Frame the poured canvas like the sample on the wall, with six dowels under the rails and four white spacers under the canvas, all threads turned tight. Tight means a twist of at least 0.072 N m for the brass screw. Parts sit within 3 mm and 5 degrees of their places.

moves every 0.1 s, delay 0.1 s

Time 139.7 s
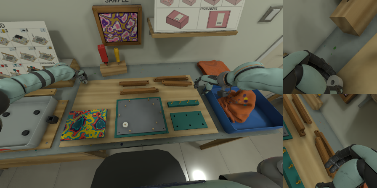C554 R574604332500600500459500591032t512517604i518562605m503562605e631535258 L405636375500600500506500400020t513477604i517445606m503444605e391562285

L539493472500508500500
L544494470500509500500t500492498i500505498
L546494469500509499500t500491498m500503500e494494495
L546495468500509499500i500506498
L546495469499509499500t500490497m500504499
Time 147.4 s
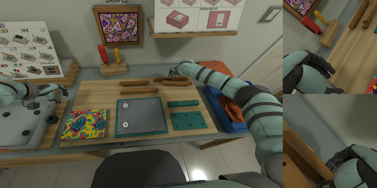C554 R555636385500600501492499600019t512522605i518554606m503554606e597575300 L408605319500600501473501404031t513482605i518439606m504439605e368530237

Rt501512497i499492497m501497498
Rt502516496i499491497m501496498
hold
R500497499t501515496i500490497m500495499
R500493499
R500487499m500495498
R497475496
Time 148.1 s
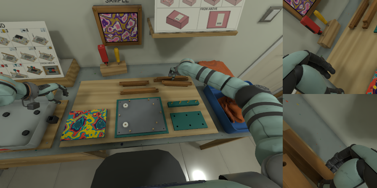C554 R555635385500600501492499600017t513524604i518553605m504554606e597574300 L408605319500600501473501404031t513482605i518439606m504439605e368530237

R491467491
R479476481
R466490471
R460497467
R459499466e491504505
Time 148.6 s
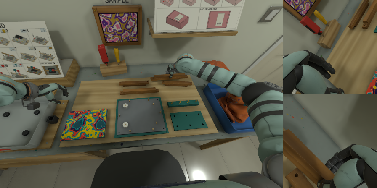C554 R544625375500600501492499600017t512523604i518553605m504554605e599572300 L408605319500600501473501404031t513482605i518439606m504439605e368530237

R460499466
R460498467
R460499467
R461499466
R460499466499499500500t502515495
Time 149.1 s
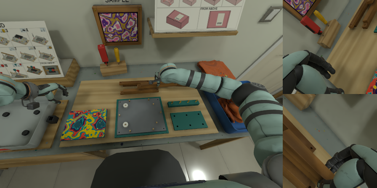C554 R522625357500600501492499600017t512523604i518553605m504554605e591577303 L408604319500600501473501404031t513482605i518439606m504439605e368530237

R460499467
R461500468
R464502469e471509505
R472503475e475508504
R482503483e483507501
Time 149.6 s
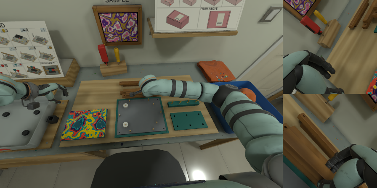C554 R501627340500600501491500600017t513524604i518553605m504554605e576583306 L408605319500600501473501404031t513482605i518439606m504439605e368530237

R491502491e491504500
hold
hold
hold
hold
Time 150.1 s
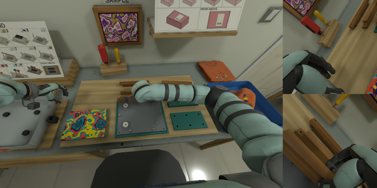C554 R497628337500600500491500600017t513524604i518553605m504554605e574584306 L408605319500600501473501404031t513482605i518439606m504439605e368530237

R502500500500501500500
R503502501
R502503501501501499500
R502502500
R501501499500500500500
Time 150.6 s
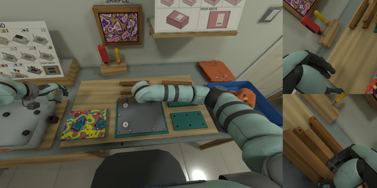C554 R498630338501600501493499600017t513524604i518553605m504554605e574584306 L408605319500600501473501404031t513482605i518439606m504439605e368530237

hold
hold
R501499499500501500500
R502499499500502500500
R501499498
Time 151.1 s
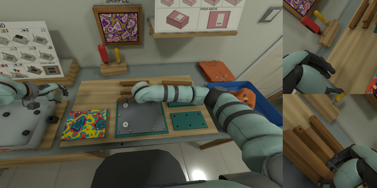C554 R498630338501600500494500600017t513524604i518553605m504554605e574585305 L408605319500600501473501404031t513482605i518439606m504439605e368530237

R500499498500499500500
R500499499500498500500
R501499500
hold
R502500499t503515496
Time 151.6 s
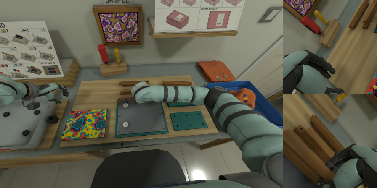C554 R498631338501600500493500600017t513524604i518553605m504554605e574585305 L408605319500600501473501404031t513482605i518439606m504439605e368530237

R501502499
R501504499
R501504499
R501503499
R501501499
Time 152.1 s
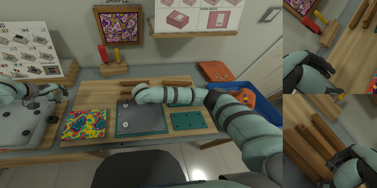C554 R498633338501600500493500600017t514524604i518553605m504554605e574586305 L408605319500600501473501404031t513482605i518439606m504439605e368530237

R501500499
hold
hold
Rt501508498i499495498m500498499 L511501503500499500500t500505500i499495500m500495500
R501499499t500499500i500499500m500499500 L523505508500498500500t500506500
Ri500501500m500501500 L534508513500496500500
